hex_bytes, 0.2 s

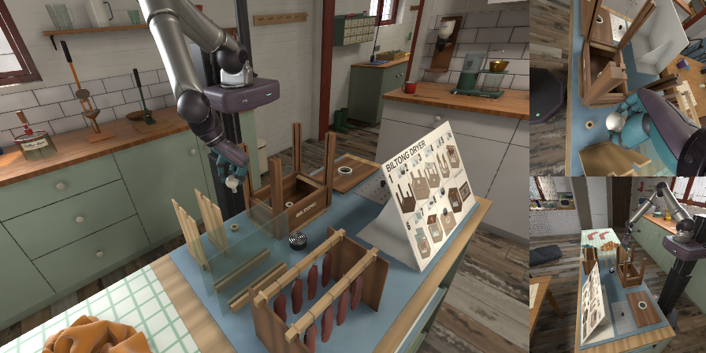R -126 388 646, -23 97 -1, 97 23 7, 19, tips 15 23 124, 15 70 125, 6 44 65, -10 42 58, -22 41 52. Base. Camera 597, -4 51 86, 100 8 0

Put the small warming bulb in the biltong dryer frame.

81D8D75E880279265AF3C7FF7E480C7F781680D8008008008018067F27FF8047F3800800800
